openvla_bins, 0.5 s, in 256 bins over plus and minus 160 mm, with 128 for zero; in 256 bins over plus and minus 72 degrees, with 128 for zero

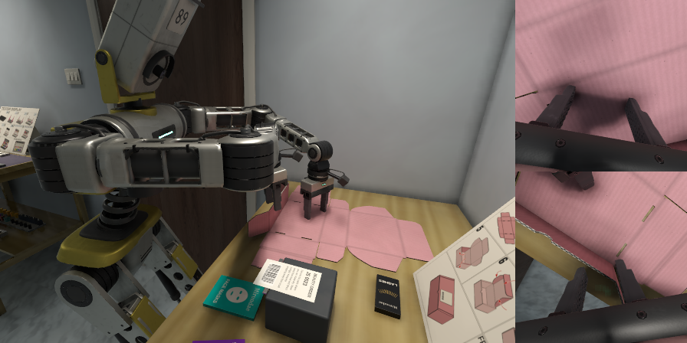R 47 93 762, 11 91 40, 43 32 -84, 40. L 194 134 858, 1 94 33, -79 21 -58, 70. Base. Camera 436, -1 -94 -34

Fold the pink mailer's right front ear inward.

93 136 128 136 172 150 0 128 128 128 128 128 128 162 128 128 128
